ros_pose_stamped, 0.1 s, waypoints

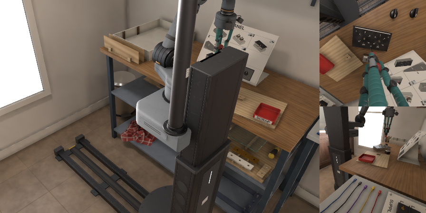R 169 -437 1086, 0 -1 -100, 95 30 0, 31. Base. Camera -543 791 1745, 54 -59 -60, -72 -70 5
pose: {position: {x: 0.1688, y: -0.4369, z: 1.0863}, orientation: {x: 0.592, y: 0.806, z: -0.002, w: 0.001}}
gripper: {position: 0.0308}
base: {forward: 0.0000, left: 0.0000, turn_left: 0.000}

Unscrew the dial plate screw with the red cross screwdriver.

pose: {position: {x: 0.1697, y: -0.4374, z: 1.0793}, orientation: {x: 0.590, y: 0.807, z: -0.002, w: 0.001}}
gripper: {position: 0.0000}
base: {forward: -0.0005, left: 0.0000, turn_left: 0.000}
